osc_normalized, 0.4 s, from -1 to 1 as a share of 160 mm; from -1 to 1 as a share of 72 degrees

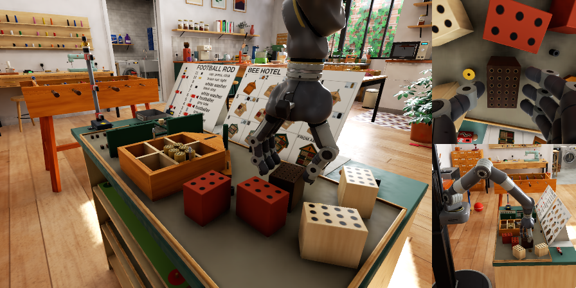R 598 -140 94, 0 3 -100, -11 99 3, 60, tips 0 -43 176, 30 41 178, 0 40 178, -30 40 178. Camera 186 -328 309, 67 65 -36, 69 -72 0

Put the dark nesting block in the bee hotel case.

[0.002, 0.000, -0.035, 0.000, 0.000, 0.000, 0.27, 0.000, 0.026, 0.001, 0.000, -0.029, 0.000, 0.000, -0.022, 0.000, 0.000, -0.025, -0.001]
